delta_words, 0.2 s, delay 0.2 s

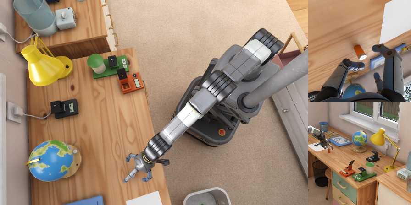R -78 892 -16, -41 83 -38, -61 -56 -56, 44, tips 0 7 113, 46 0 123, 0 64 123, -57 0 123. Camera 961, -1 95 31, 100 1 0

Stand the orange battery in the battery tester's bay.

R left 6 down 45 near 5 tipaway 0 open 1t500500500i500500500r500500500
